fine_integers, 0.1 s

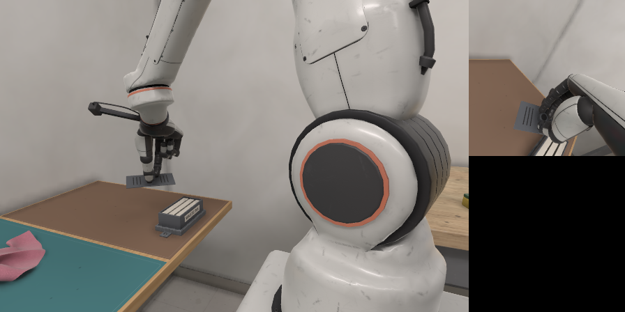R 589 -277 968, 19 -10 -98, 48 -86 18, 14, tips 21 47 176, 34 82 178, 8 81 178, -14 61 79, -31 59 72. Base. Camera 73 283 1190, 41 -88 -23, -91 -42 0
58886,-27734,96845,28865,7675,2392,1357,2126,4683,17632,3386,8241,17846,849,8099,17760,-1427,6131,7929,-3147,5934,7172,0,0,0

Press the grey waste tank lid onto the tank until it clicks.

57415,-28867,96817,28604,9820,1555,40,2325,6544,17054,3177,7210,17507,788,7342,17414,-1445,6164,7896,-3093,5932,7171,7,-1,0
